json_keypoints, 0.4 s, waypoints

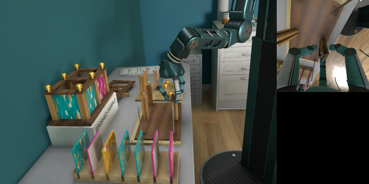R 459 20 117, -2 2 -100, -76 65 3, 40, tips 0 -27 152, 25 14 153, -25 14 153. Base. Camera 853 766 525, -29 -87 -40, -93 36 -11
{"arm": {"points": [461.0, 17.1, 237.3, 481.7, 0.4, 116.6, 436.4, 39.2, 118.2], "thumb": [0.0, -27.2, 152.3], "index": [24.5, 14.1, 152.6], "middle": [-25.0, 14.4, 152.6]}, "base": [0.0, 0.0, 0.000]}

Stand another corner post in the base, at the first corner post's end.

{"arm": {"points": [460.9, 14.5, 258.2, 481.7, -2.6, 137.4, 436.3, 37.0, 139.0], "thumb": [0.0, -27.8, 152.1], "index": [24.9, 14.2, 152.5], "middle": [-25.5, 14.9, 152.5]}, "base": [0.1, 0.0, 0.000]}
